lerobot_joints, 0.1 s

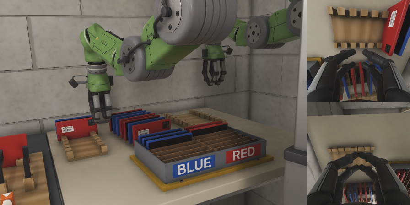R joints 19 -19 87 43 124 143 -63, 472 -334 171, 0 0 -100, -98 22 0, 0, tips 18 -7 146, 18 6 146, -18 7 146, -18 -6 146. L joints -5 -6 59 54 46 -126 -143, 547 149 104, 11 -3 -99, 97 -22 11, 15, tips 18 16 146, 18 -15 146, -18 -16 147, -18 15 146. Torso joints 802. Base. Camera -255 531 317, 78 -59 -20, -61 -79 -4
{"right_j1.pos": 19.2, "right_j2.pos": -19.1, "right_j3.pos": 87.2, "right_j4.pos": 42.5, "right_j5.pos": 123.6, "right_j6.pos": 143.4, "right_j7.pos": -63.1, "right_grip.pos": 0, "right_thumb_x.pos": 18.3, "right_thumb_y.pos": -7.4, "right_thumb_z.pos": 145.5, "right_index_x.pos": 18.4, "right_index_y.pos": 5.7, "right_index_z.pos": 146.3, "right_middle_x.pos": -18.4, "right_middle_y.pos": 6.9, "right_middle_z.pos": 145.9, "right_ring_x.pos": -18.4, "right_ring_y.pos": -6.2, "right_ring_z.pos": 145.5, "left_j1.pos": -5.1, "left_j2.pos": -6.2, "left_j3.pos": 59.0, "left_j4.pos": 54.4, "left_j5.pos": 45.8, "left_j6.pos": -125.9, "left_j7.pos": -143.2, "left_grip.pos": 12, "left_thumb_x.pos": 18.4, "left_thumb_y.pos": 16.1, "left_thumb_z.pos": 146.5, "left_index_x.pos": 18.4, "left_index_y.pos": -15.4, "left_index_z.pos": 146.4, "left_middle_x.pos": -18.4, "left_middle_y.pos": -15.6, "left_middle_z.pos": 146.6, "left_ring_x.pos": -18.4, "left_ring_y.pos": 15.5, "left_ring_z.pos": 146.3, "t1.pos": 802.0, "forward.pos": 0.0, "left.pos": 0.0, "turn_left.pos": 0.0}

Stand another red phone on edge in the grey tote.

{"right_j1.pos": 19.3, "right_j2.pos": -19.1, "right_j3.pos": 87.3, "right_j4.pos": 42.5, "right_j5.pos": 123.5, "right_j6.pos": 143.5, "right_j7.pos": -63.2, "right_grip.pos": 0, "right_thumb_x.pos": 18.3, "right_thumb_y.pos": -4.7, "right_thumb_z.pos": 144.4, "right_index_x.pos": 18.4, "right_index_y.pos": 2.2, "right_index_z.pos": 144.9, "right_middle_x.pos": -18.4, "right_middle_y.pos": 3.6, "right_middle_z.pos": 144.3, "right_ring_x.pos": -18.4, "right_ring_y.pos": -2.3, "right_ring_z.pos": 144.2, "left_j1.pos": -2.9, "left_j2.pos": 7.2, "left_j3.pos": 50.9, "left_j4.pos": 46.5, "left_j5.pos": 42.7, "left_j6.pos": -121.1, "left_j7.pos": -148.9, "left_grip.pos": 12, "left_thumb_x.pos": 18.4, "left_thumb_y.pos": 16.1, "left_thumb_z.pos": 146.4, "left_index_x.pos": 18.4, "left_index_y.pos": -14.6, "left_index_z.pos": 146.3, "left_middle_x.pos": -18.4, "left_middle_y.pos": -15.9, "left_middle_z.pos": 146.8, "left_ring_x.pos": -18.4, "left_ring_y.pos": 14.7, "left_ring_z.pos": 146.1, "t1.pos": 802.1, "forward.pos": 0.1, "left.pos": 0.0, "turn_left.pos": 0.0}
